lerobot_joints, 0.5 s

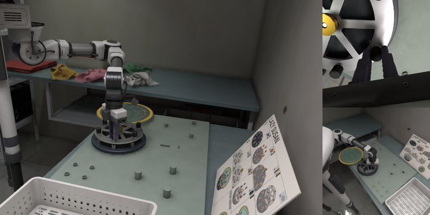R joints -6 89 99 125 97 83 -124, 457 -325 86, 0 0 -100, 8 -100 0, 18. Torso joints 641. Base. Camera 39 -1178 579, 56 74 -36, 81 -58 7
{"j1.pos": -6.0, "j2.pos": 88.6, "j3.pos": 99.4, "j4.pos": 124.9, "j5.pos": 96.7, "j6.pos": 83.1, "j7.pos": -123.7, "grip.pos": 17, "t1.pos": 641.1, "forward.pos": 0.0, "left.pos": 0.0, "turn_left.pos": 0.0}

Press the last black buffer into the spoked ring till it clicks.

{"j1.pos": -5.7, "j2.pos": 87.5, "j3.pos": 101.4, "j4.pos": 124.1, "j5.pos": 98.6, "j6.pos": 82.0, "j7.pos": -123.5, "grip.pos": 0, "t1.pos": 640.7, "forward.pos": -0.1, "left.pos": 0.0, "turn_left.pos": 0.0}
